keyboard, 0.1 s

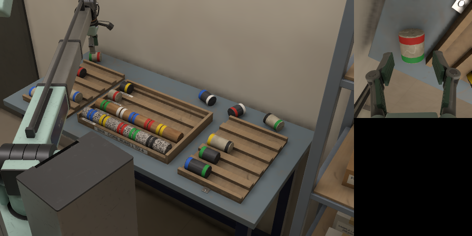R -388 1029 1945, 1 99 10, -6 10 -99, 60. Base. Camera 1082, 1 60 80, 100 -1 0

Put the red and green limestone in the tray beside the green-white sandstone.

> f12 w1 q1
